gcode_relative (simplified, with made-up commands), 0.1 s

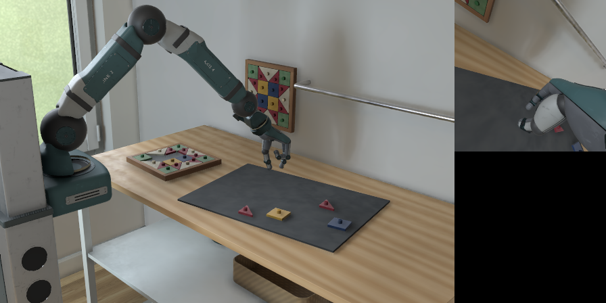R 645 -180 87, 0 3 -100, 94 -35 -1, 12, tips 15 27 125, 15 66 126, 6 43 74. Base. Camera -488 -1322 710, 60 73 -34, 77 -64 0

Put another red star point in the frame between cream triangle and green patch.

G91 G1 X4.7 Y-29.8 Z-0.9 A-0.1 B0.0 C-1.8 S12.2
